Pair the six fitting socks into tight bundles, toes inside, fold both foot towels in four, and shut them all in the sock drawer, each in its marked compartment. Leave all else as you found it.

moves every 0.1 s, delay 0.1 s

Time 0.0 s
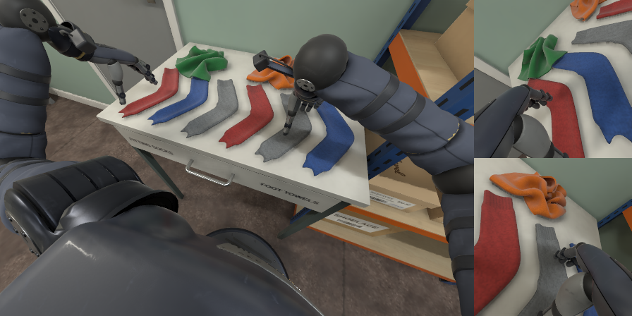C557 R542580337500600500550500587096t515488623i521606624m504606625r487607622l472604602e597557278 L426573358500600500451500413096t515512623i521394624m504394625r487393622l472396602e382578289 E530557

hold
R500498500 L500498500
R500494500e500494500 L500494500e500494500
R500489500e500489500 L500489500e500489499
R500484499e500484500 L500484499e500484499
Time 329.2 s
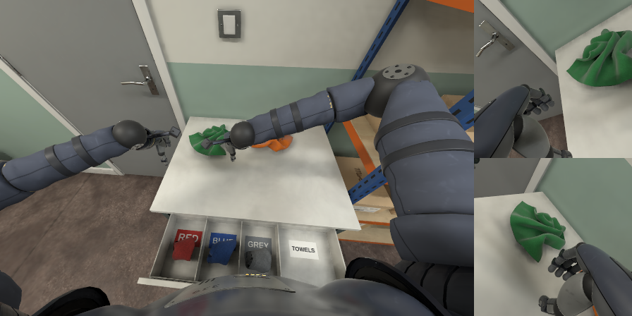C552 R495625352500600500474500596040t515520624i521574625m504575626r488575622l472577609e575541321 L433620348500600499520499402076t515499624i521407625m504407625r487407622l472406607e375569271 E495552

hold
hold
hold
L499501501
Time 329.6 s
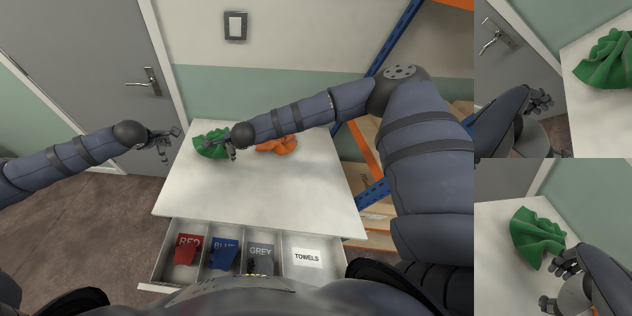C552 R495624352500600500474499596040t515520624i521574625m504575626r488575622l472577609e575541322 L433619349500600500520500402076t515499624i521407625m504407625r487407622l472406607e375569273 E495552

hold
hold
hold
hold
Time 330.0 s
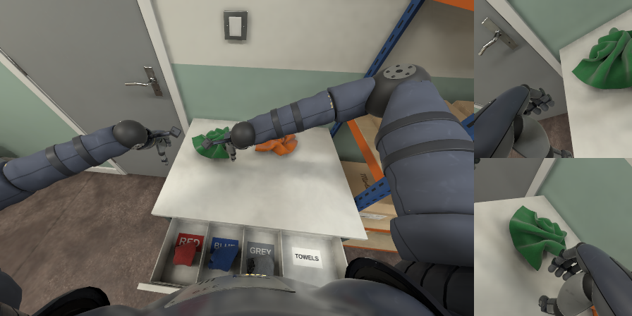C552 R495624352500600500474500596040t515520624i521574625m504575626r488575622l472577609e576541321 L433619348500600500520500402076t515499624i521407625m504407625r487407622l472406607e376569272 E495552

B500500491
B500500475
L502500501 B500500460
R503500500 B500500454
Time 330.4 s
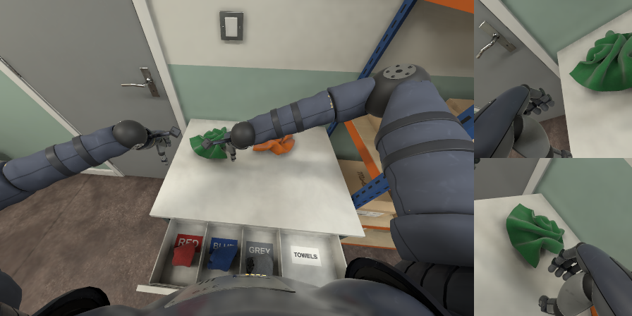C552 R496624352500600500474500596040t515520624i521574625m504575626r488575622l472577609e578541320 L433620348500600500520500402076t515499624i521407625m504407625r487407622l472406607e377569274 E495552

B500500461
B500500479
hold
L496500499
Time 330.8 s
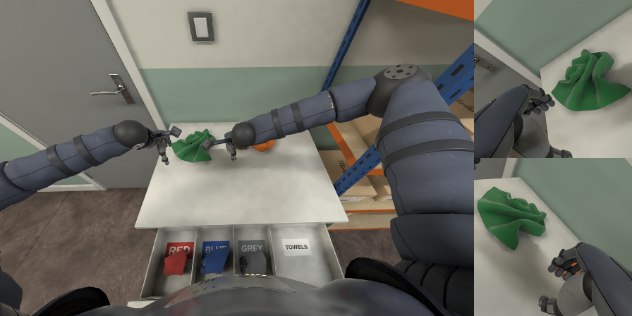C552 R495624352499600500474500596040t515520624i521574625m504575626r488575622l472577609e575541321 L433619349499600500520500402076t515499624i521407625m504407625r487407622l472406607e375569272 E495552

R498500500
hold
L502500500
hold
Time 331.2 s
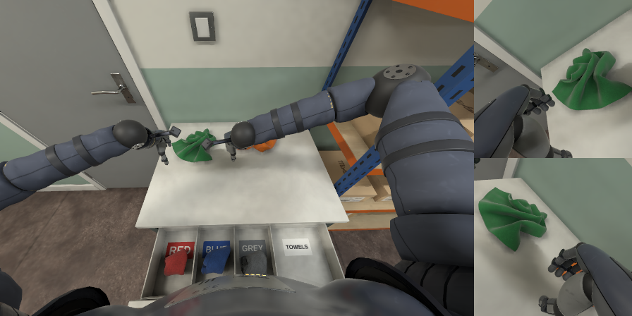C552 R495624352500600500474500596040t515520624i521574625m504575626r488575622l472577609e575541321 L433619348500600500520500402076t515499624i521407625m504407625r487407622l472406607e375569272 E495552

hold
hold
R500503500e500503500 L500503500e500503500
R501511500e500511500 L501510500e500511500
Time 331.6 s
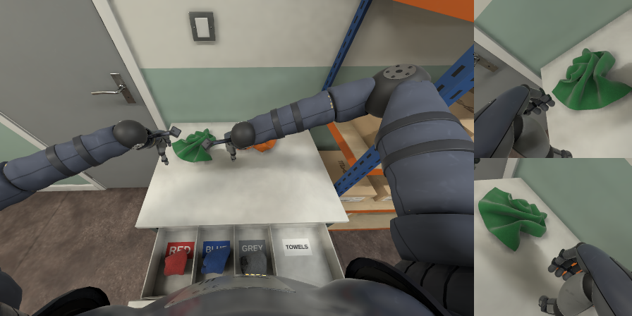C552 R496624352500600500474500596040t515520624i521574625m504575626r488575622l472577609e576542321 L433619349500600500520500402076t515499624i521407625m504407625r487407622l472406607e376570272 E495552

R500519500e500518500 L500518500e500518500
R500523500e500522500 L500523500e500522500
R500522500e500522500 L499523500e500522500
R500518500e501519500 L500518500e500520500
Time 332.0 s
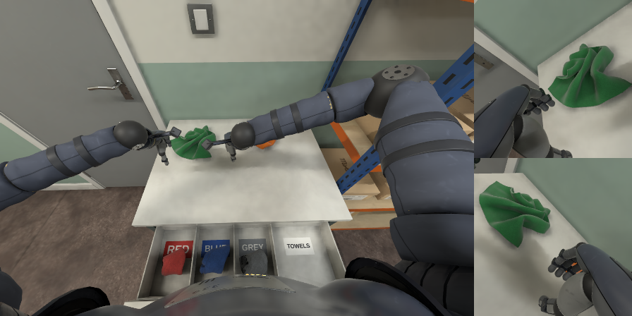C552 R496625352500600500474500596040t515520624i521574625m504575626r488575622l472577609e575543321 L433620348500600500520500402076t515499624i521407625m504407625r487407622l472406607e376571272 E495552

R500510500e501512500 L500510500e500512500
hold
hold
hold
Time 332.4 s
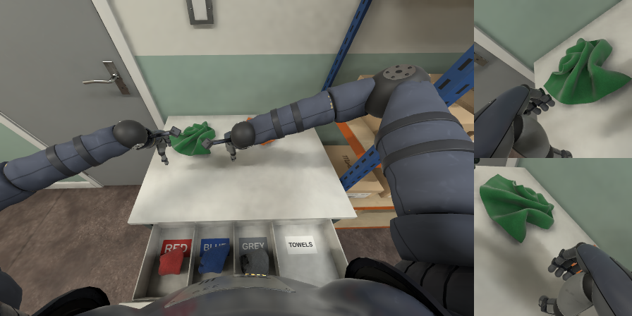C552 R495624352500600500474500596040t515520624i521574625m504575626r488575622l472577609e575542321 L433620349500600500520500402076t515499624i521407625m504407625r487407622l472406607e376569272 E495552

hold
hold
R492500502500501500500t500501500i500499500m500499500r500499500l500499500 L496500507500504500500t500491500i500509500m500508500r500508500l500508502
R484500504500502500500 L492500515500508500500t500488500i500512500m500512500r500512500l500511502
R480500504500502500500 L490500518500509500500t500488500i500512500m500512500r500512500l500511501
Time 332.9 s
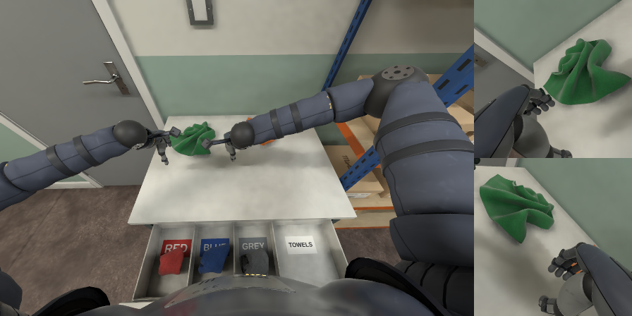C552 R493624353500600500475500597039t515520624i521574625m504574626r488575622l472576609e572542322 L432620351500600500516500401066t515494624i521413625m504412626r487412622l473411609e375569272 E495552

R480501505500502500500 L490500519500509500500t500489500i500511500m500512500r500512500l500510500
R481500506500503500500 L491500519501510500500t500498500i500502500m500501500r500506500l500505500
R481500506500503500500 L491500519501511500500t501486498i500508499m500504499r500504500l500504500
R480500505500503500500 L491500519500512500500t500497500i500503500m500503500
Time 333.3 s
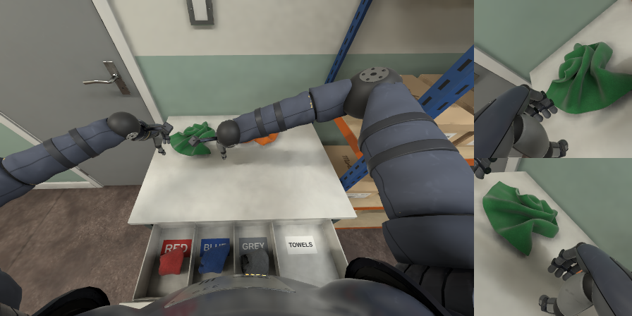C552 R485625355500600500478500598038t515521624i521573625m504574626r488574622l472576609e563544323 L428620359499600500501500400046t515483624i521423625m504422626r487425622l473423609e376568272 E495552

R479500506500503500500 L491501519500512499500t500498500i500502500m500502500
R480501506500503500500 L492501519501512499500t501488497i500508499m500505499
R481501506501503500500 L493501518501513500500t500501500i500499500m500501500
R483500506501503500500 L494501517500513500500i500498500
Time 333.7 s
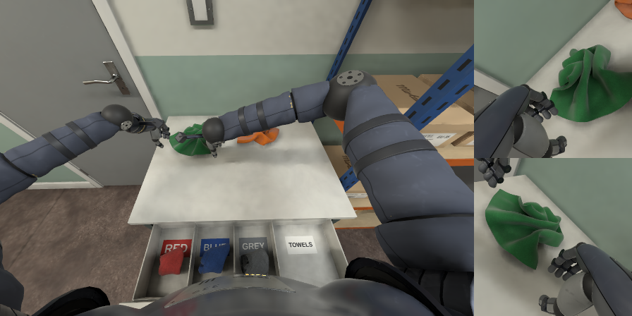C552 R476625358500600500483500599038t515521624i521573625m504574626r488574622l472576609e554546324 L424620367500600500482500402028t516472623i521431625m504428625r487426622l473424609e378568275 E495552

R484501505500503500500 L494502517500513500500
R485502505500503500500 L495502516501513500500
R486501505500503500500 L496502515501513500500
R488501505500503500500 L497503514500514500500
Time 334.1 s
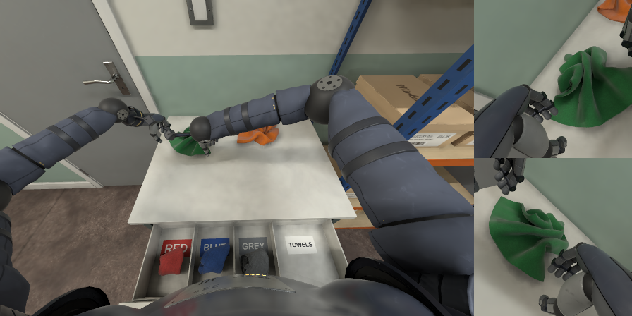C552 R469626360500600500487500599038t515521624i521573625m504574626r488574622l472576609e546548323 L421621375500600500463500407037t515479624i521427625m504427625r487426622l473424609e381569280 E495552

R489502505500503500500e489508498 L498504512500514500500
R491502505500503501500e491512499 L499504511500513500500e510500511
R493502504501503500500e493513499 L499503511501513500500e511500512
R495501504501503500500 L499503510501512500500
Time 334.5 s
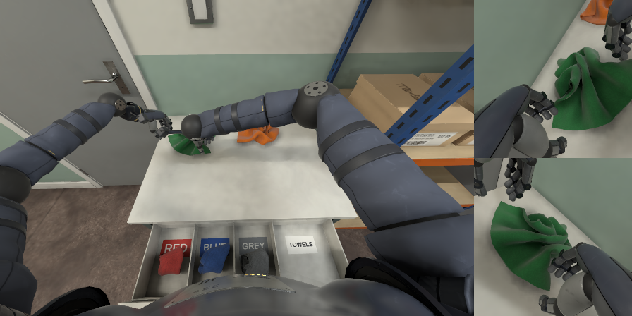C552 R464626362500600500492500600038t515521624i521573625m504574626r488574622l472576609e541552322 L420622380500600500445500417037t515479624i521427625m504427625r487426622l473424609e386570285 E495552

R496503503500503500500 L500506507500512500500
R498503504501503500500 L500505506500511500500
R499505502501502500500e501515499 L501507505501510500500
R500508502502501500500e504523499 L502512504502508499500
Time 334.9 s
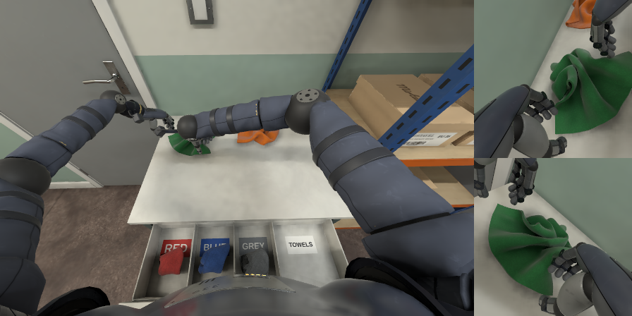C552 R462627364500600501496499600038t515521624i521573625m504574626r488574622l472576609e540556322 L420625383501600500431501428037t515479624i521427625m504427625r487426622l473424609e392572290 E495552

R501513502503500500500e502524499 L503517504502506498500
R500516502503500500500e501523498 L504521503502506498500
R499515502503500500500e501522497 L503520502502505498500
R500509501 L503512501501503499500
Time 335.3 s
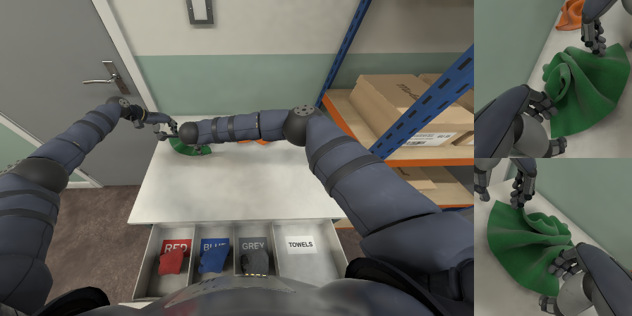C552 R462633365500600504497496600038t515521624i521573625m504574626r488574622l472576609e540566321 L422632385504600503424505435037t515479624i521427625m504427625r487426622l473424609e396576292 E495552

hold
hold
hold
L499500500
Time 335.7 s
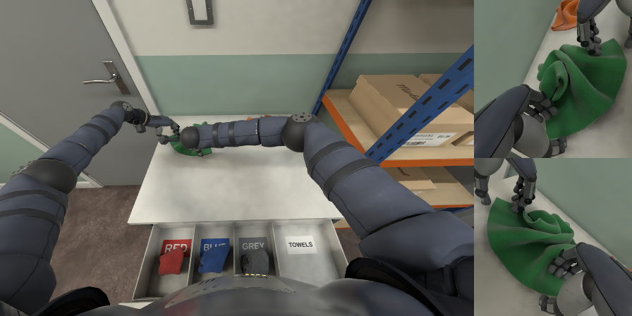C552 R462635365500600505497495600038t515521624i521573625m504574626r488574622l472576609e540567321 L422635385504600503423505436037t515479624i521427625m504427625r487426622l473424609e397577293 E495552

hold
R500501500 L500501500
R500501500499500500500 L501502500499500501500
R500502500 L501503500
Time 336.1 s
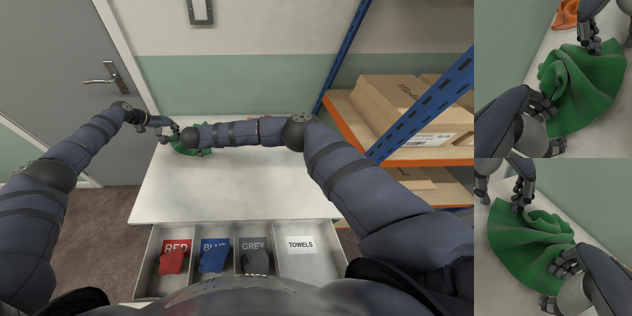C552 R462635365500600505497495600038t515521624i521573625m504574626r488574622l472576609e540567321 L422635385504600503423504436037t515479624i521427625m504427625r487426622l473424609e397577293 E495552

L500502500
R500501500 L500503499
R500501499
L500501500
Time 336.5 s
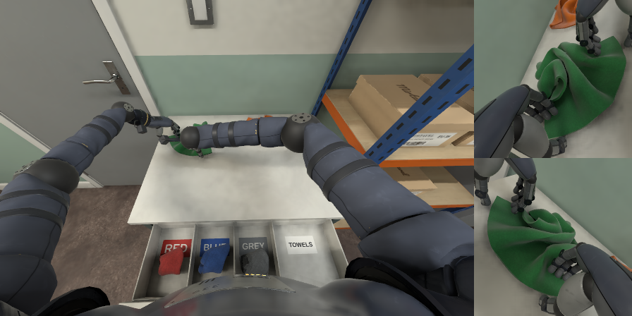C552 R462635365500600505497495600038t515521624i521573625m504574626r488574622l472576609e540567321 L422636385503600502423504436037t515479624i521427625m504427625r487426622l473424609e398578293 E495552

hold
L500501500
hold
R500500501t500505500i500496500m500494500r500494500l500495500 Lt500496500i500504500m500505500r500505500l500504500
L500501500
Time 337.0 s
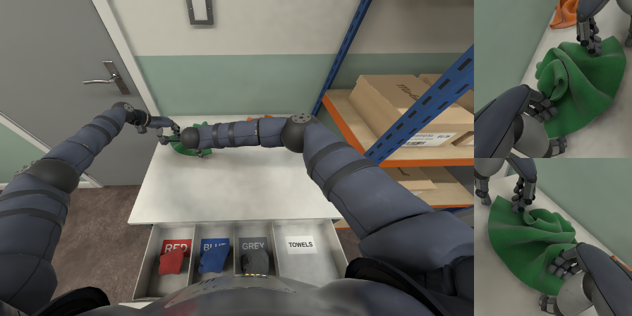C552 R462636365500600505497495600035t515522624i521572625m504572626r488573622l472575609e540567321 L422636385503600503423504436035t515478624i521428625m504428625r487427622l473425609e398578294 E495552

R500500502t500505500i500496500m500494500r500494500l500495500 L501501501t500496500i500504500m500505500r500506500l500504500
Rt500504500i500496500m500494500r500494500l500495500 L502501501500500500500t500497500i500504500m500505500r500506500l500504500
R500501502t500504500i500496500m500494500r500494500l500495500 L501501501t500497500i500504500r500506500l500505500
R499502502t500504500i500496500m500494500r500494500l500495500 L501502501t500497500i500504500m500504500r500506500l500505500
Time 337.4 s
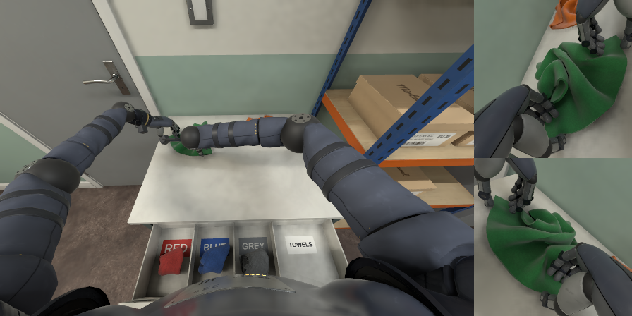C552 R462636366500600505497495600022t515528624i521567625m504564626r488564622l472568609e540567321 L423636386504600503423504436025t515474624i521433625m504434625r487435622l473431609e398578294 E495552

R500502502t500504500i500496500m500494500r500494500l500495500 L502502502t500496500i500504500m500504500r500506500l500505500
R500502502t500504500i500496500m500494500r500494500l500495500 Li500504500m500504500r500506500l500505500
R500503503t499505500i500496500m500494500r500494500l500495500 L501503501t499496500i500504500m500504500r500506500l500505500
Rt499505500i500496500m500494500r500494500l500495500 L501503501t499496500i500504500m500504500r500506500l500506500
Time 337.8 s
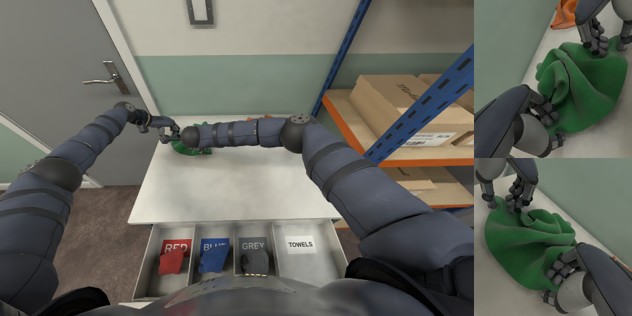C552 R462636367500600505497495600011t515532625i521561625m504556625r488557622l472561609e539568321 L423636386504600503423505436016t515470624i521438625m504439625r487443622l473438609e399578295 E495552

R500503501t500505500i500496500m500495500r500494499l501495500 L502503501t500496500i500504500m500504501r500506500l500506500
R500503502t500506500i500495500m500495500r500494499l501495500 L501503502t500496500i500504500m500503501r500506500l500506500
R500503502t501507500i500495500m500495500r500495500l500495500 L501503502t500495500i500504500m500504501r500506500l500506500
R500503502t501508499i500494500m500495500r500496500l500495500 L501503501t500495500i500504500m500504500l500506500
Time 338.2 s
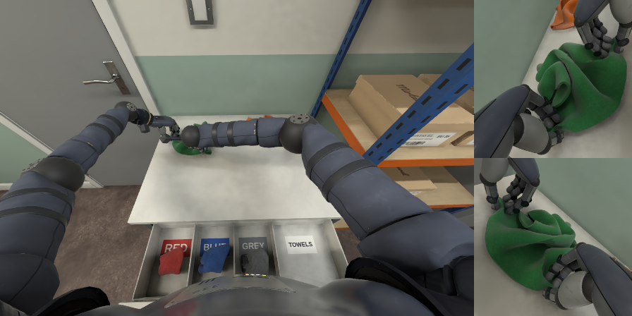C552 R462636368500600505497495600004t514535626i521558626m504551626r488549622l472555609e539568321 L424636387504600503423505436007t515465625i521443625m504444625r487450622l473445610e400578296 E495552

R500503502t501504499i500493500m500499500l500495500 Lt500494500i500505500m500505500r500503499l500506500
Ri500493499l500496500 L500504501t501493500i500505500m500505500
Ri500491498 Lt501492499i500506499m500505500
Rt503522493i499490496m501494497 Lt501496499i500507499m500503500
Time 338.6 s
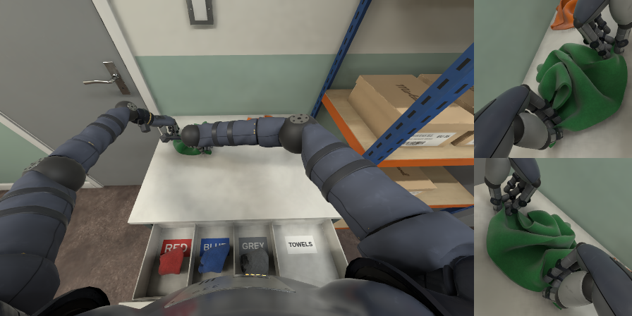C552 R462636368500600505497495600002t514534626i522552626m504550626r488547621l472549609e539568321 L424636388504600503423505436002t514464626i521446626m504448626r487453621l473451610e400578296 E495552

Rt504535486i498484493m501491496 Li500507498m500500499
Rt506543479i497480490m501488494 Lt502486496m500503498
Lt504472490i499512495m501507497
Lt506460481i498519491m501511495
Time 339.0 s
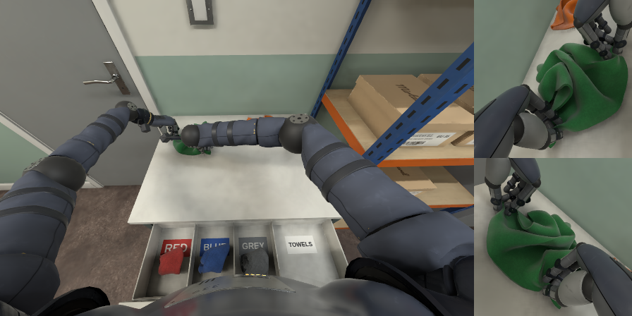C552 R462636368500600505497495600000t515537626i523552626m506551626r488547621l472549609e539568321 L424636388504600503423505436000t514463626i522448626m504448625r487453621l473451610e400578296 E495552

Lt506458478i497521489m501512494
R500504501t505540479 Li498521490
Lt506460479
R501501501 L500501499499499500500
R503495503499500500500e505501501 L499496498499497501500
R505489504498499500500e509499502 L498490498499496501500
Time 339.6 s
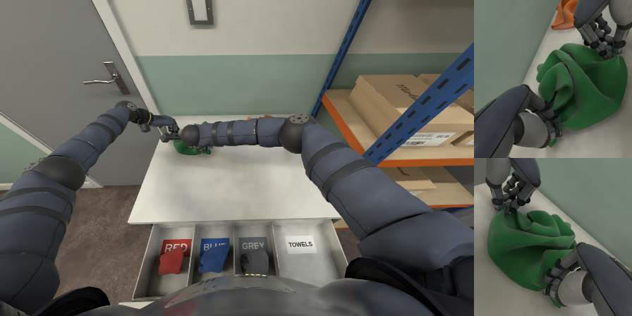C552 R462635368500600504497496600000t515537625i522552626m506551626r488547621l472549609e540568321 L424636387503600502424504435000t514462625i520447626m505448626r487453621l473451610e399577295 E495552

R506485503 L499484498499496501500
R506483502499498501500 L500481497499495501500
R506482503 L499481497499495501500
R506482504498499500500 L499482497499495501500
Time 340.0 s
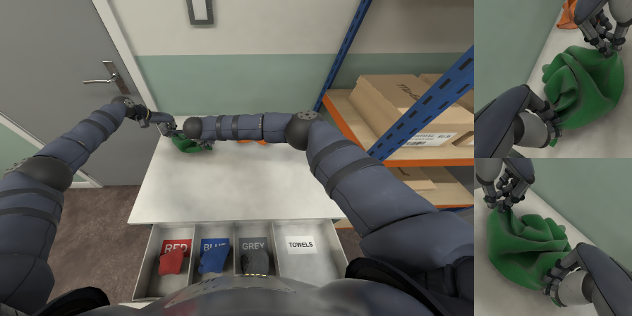C552 R465629370499600502494498600000t515538625i522552626m506551626r488547621l472549609e544564322 L424629386501600501429502430000t513462625i520447626m505448626r487453621l473451610e394574292 E495552

R506482504498498500500 L500482497499494501500
R506482504498498500500 L500481498499494501500
R507481504499498500500 L500480498499494500500
R508480505 L501480498500494500500
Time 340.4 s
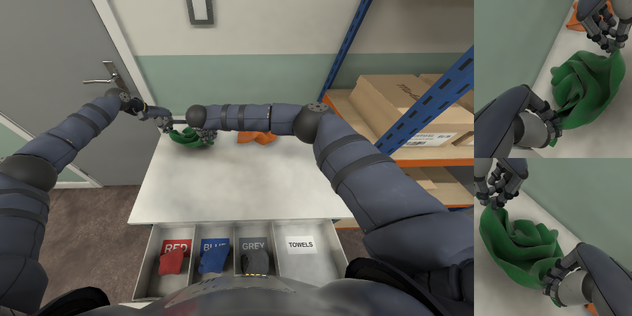C552 R467621371500600500492500600000t515538625i522552626m506551626r488547621l472549609e548560323 L424621385500600500435500424000t513462625i520447626m505448626r487453621l473451610e391570290 E495552

R508480505500498500500 L501480498500494500500
R508479506 L503480498500494500500
R508480507499498500500 L504479498500494500500e494486497
R508479507500497500500 L505479498500494500500
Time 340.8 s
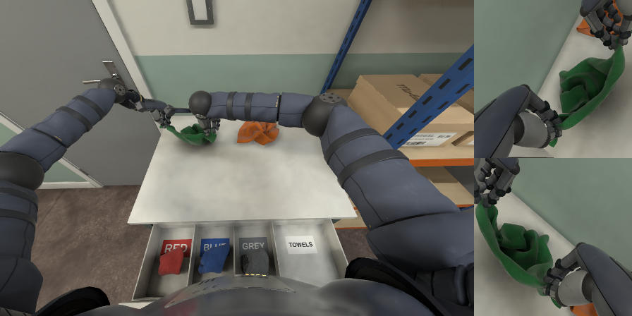C552 R471612374500600500489500599000t515538625i522552626m506551626r488547621l472549609e551555324 L424612384500600500442500418000t513462625i520447626m505448626r487453621l473451610e388565289 E495552

R509479507500498500500 L505479498500494500500
R508478507500498500500 L505479498500494500500
R508479507500498500500 L506478498500493500500
R508479507500498500500 L506478498499493500500
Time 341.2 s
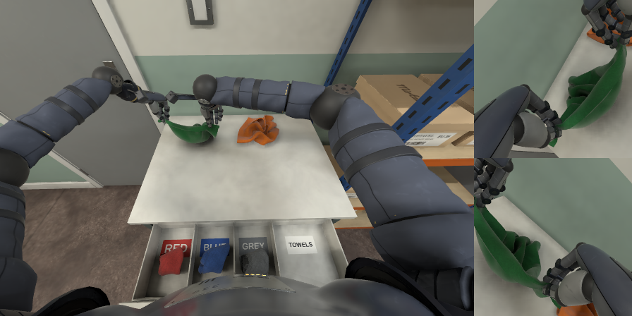C552 R475603377500600500486500599000t515538625i522552626m506551626r488547621l472549609e555550324 L426603383500600500451500413000t513462625i520447626m505448626r487453621l473451610e387561288 E495552

R508478506500498500500 L506478499499494500500
R508478506500498500500 L506479499500494501500
R508478506500498500500 L504479499500494501500
R507479505500498500500 L503478499500494500500
